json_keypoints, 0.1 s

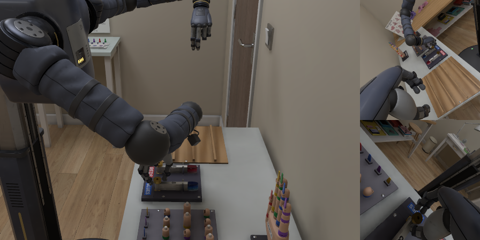R 329 -56 48, 0 1 -100, -94 -33 -1, 28, tips 15 25 125, 24 68 125, 6 69 125, -10 40 66, -21 39 59. L 428 401 334, 0 0 -100, 0 100 0, 30, tips 15 -24 124, 24 -69 125, 7 -69 125, -10 -40 66, -21 -39 60. Camera 449 -951 699, -5 89 -45, 100 6 0
{"right": {"points": [328.6, -57.4, 167.6, 351.7, -48.4, 47.8, 306.3, -64.4, 47.5], "thumb": [15.3, 25.3, 124.6], "index": [23.7, 68.3, 125.4], "middle": [5.9, 68.6, 125.2], "ring": [-9.6, 40.1, 65.8], "little": [-21.0, 39.3, 59.2]}, "left": {"points": [428.6, 400.6, 454.5, 428.3, 426.0, 334.6, 428.5, 376.1, 334.4], "thumb": [15.1, -24.3, 124.4], "index": [23.9, -69.1, 125.4], "middle": [6.7, -69.3, 125.3], "ring": [-9.9, -40.5, 65.8], "little": [-21.4, -38.6, 59.8]}}

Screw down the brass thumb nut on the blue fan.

{"right": {"points": [329.1, -55.4, 167.5, 345.3, -37.7, 47.6, 313.0, -73.0, 47.5], "thumb": [15.5, 25.2, 124.6], "index": [23.9, 67.5, 125.5], "middle": [5.9, 68.3, 125.2], "ring": [-9.7, 40.1, 66.0], "little": [-20.8, 39.4, 59.3]}, "left": {"points": [428.5, 400.6, 454.5, 428.2, 425.8, 334.6, 428.4, 376.2, 334.4], "thumb": [15.3, -24.4, 124.4], "index": [23.9, -69.0, 125.4], "middle": [6.7, -69.4, 125.3], "ring": [-10.0, -40.5, 65.5], "little": [-21.1, -38.6, 59.9]}}
